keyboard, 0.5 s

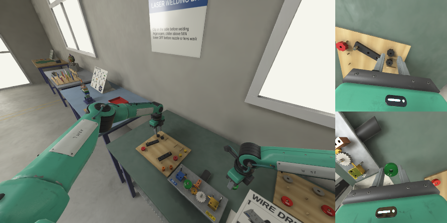R 304 586 281, 1 100 0, 86 -1 50, 39. L -73 625 678, 1 100 0, 61 0 79, 36. Base. Camera 689, 0 55 84, 100 0 0

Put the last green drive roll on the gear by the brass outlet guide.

R> a108 r17 s22 q12 x11
